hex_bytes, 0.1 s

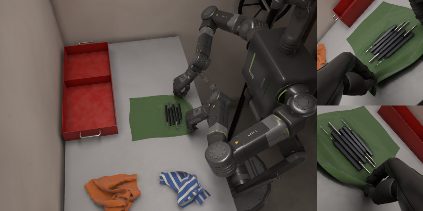R 125 1212 1017, 7 100 3, -94 8 -34, 0, tips 15 42 123, 21 53 126, 4 51 124, -13 47 121, -27 48 110. L 168 1189 819, 7 100 0, 100 -7 -3, 0, tips 14 -47 123, 22 -50 126, 5 -45 124, -13 -47 122, -28 -49 109. Base. Camera 1234, 0 79 62, 100 0 0

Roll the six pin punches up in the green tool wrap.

7FA8187DB85580C7FFFFF8008008008008008008008008008008008008008008007F57DE7CF7A8801801FFF800800800800800800800800800800800800800800800800800800
